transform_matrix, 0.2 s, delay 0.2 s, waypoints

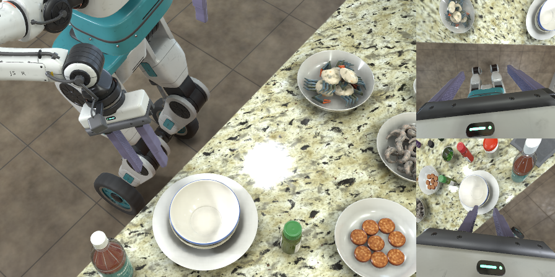R 417 -405 188, 39 -2 -92, -82 -47 -33, 45. L 370 -42 309, 0 0 -100, 0 -100 0, 128. Camera 857 -807 1188, -31 43 -85, 86 51 -5
right matrix: 0.422 -0.819 0.388 0.417 -0.884 -0.467 -0.024 -0.405 0.201 -0.333 -0.921 0.188; gripper: 0.045
left matrix: 1.000 0.001 -0.001 0.370 0.001 -1.000 0.000 -0.042 -0.001 0.000 -1.000 0.309; gripper: 0.128

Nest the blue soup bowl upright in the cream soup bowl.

right matrix: 0.422 -0.818 0.391 0.410 -0.885 -0.465 -0.019 -0.398 0.197 -0.338 -0.920 0.198
left matrix: 1.000 0.001 0.000 0.370 0.001 -1.000 0.000 -0.042 0.000 0.000 -1.000 0.309
